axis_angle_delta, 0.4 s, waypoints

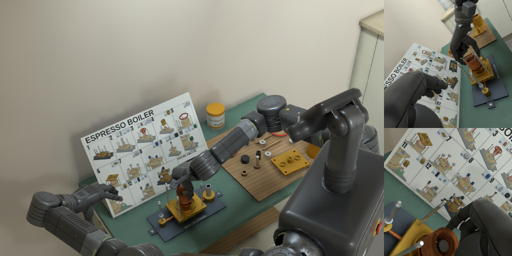R 493 -56 116, 1 0 -100, 95 -32 1, 29, tips 15 17 124, 16 76 126, 6 45 63, -10 42 56, -22 42 51. L 596 195 208, -4 -28 -96, 10 95 -28, 96, tips 15 12 123, 21 -106 124, 4 -106 125, -13 -107 122, -28 -104 102. Base. Camera -147 727 1281, 45 -60 -66, -83 -56 -6

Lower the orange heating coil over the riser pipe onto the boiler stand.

right position: 0.0 0.0 -0.7; rotation: 0.61 -0.57 0.55 0.1; gripper: 1.4; thumb: 0.1 1.5 -0.2; index: 0.1 -1.5 -0.3; middle: 0.0 0.0 0.0; ring: 0.0 0.0 0.0; little: 0.0 0.0 0.0
left position: 0.0 0.0 0.0; rotation: -0.93 0.24 -0.28 0.1
base: 0.0 0.0 0.0
